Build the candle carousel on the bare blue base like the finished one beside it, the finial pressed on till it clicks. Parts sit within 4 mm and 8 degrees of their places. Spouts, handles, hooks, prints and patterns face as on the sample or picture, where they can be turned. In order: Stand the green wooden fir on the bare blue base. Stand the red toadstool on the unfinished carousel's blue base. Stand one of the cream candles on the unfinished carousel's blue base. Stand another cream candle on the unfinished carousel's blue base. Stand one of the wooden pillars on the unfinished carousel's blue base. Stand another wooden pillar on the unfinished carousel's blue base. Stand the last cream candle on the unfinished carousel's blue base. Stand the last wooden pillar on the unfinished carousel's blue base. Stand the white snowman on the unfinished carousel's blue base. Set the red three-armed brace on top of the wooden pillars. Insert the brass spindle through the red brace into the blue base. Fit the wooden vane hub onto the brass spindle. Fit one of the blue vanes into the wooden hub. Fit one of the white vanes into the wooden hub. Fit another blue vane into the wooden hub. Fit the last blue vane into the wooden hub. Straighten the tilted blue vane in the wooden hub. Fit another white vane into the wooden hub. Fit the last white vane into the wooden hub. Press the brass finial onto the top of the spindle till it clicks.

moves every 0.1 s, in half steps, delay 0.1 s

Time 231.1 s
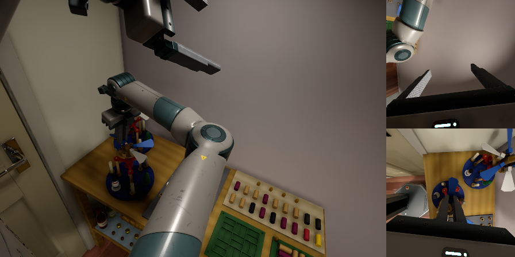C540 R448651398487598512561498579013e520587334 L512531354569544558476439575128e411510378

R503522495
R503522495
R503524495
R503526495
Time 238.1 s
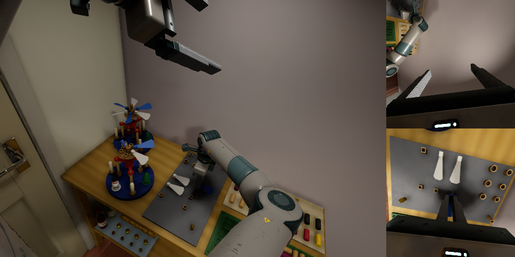C540 R531692385500600500537500593012e560607306 L513531354569544558476439575128e411510378

R468394498499534498500
R446384497499544498500
R426384498497552500500
R407392496496554498500
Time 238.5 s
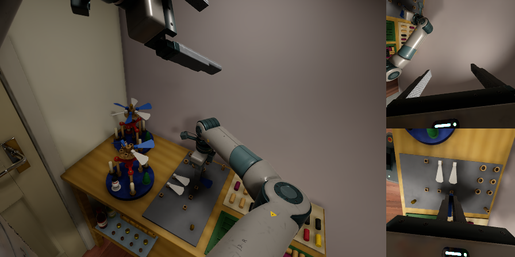C540 R527678385501600500551500586012e560599307 L513531354569544558476439575128e411510378

R392400497496558498500
R379410497496558498500
R374416496497560497500
R368422496499560498500
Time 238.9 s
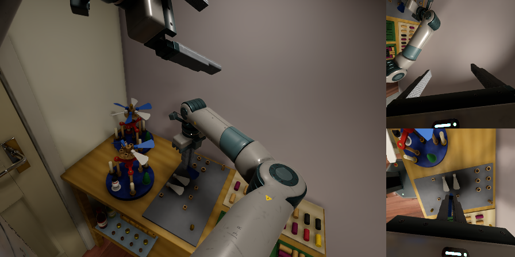C540 R512662385501600498574500567012e555591313 L513531354569544558476439575128e411510378

R365426496497560500500
R364428494497560500500
R364428494497560500500
R364430494497560500500
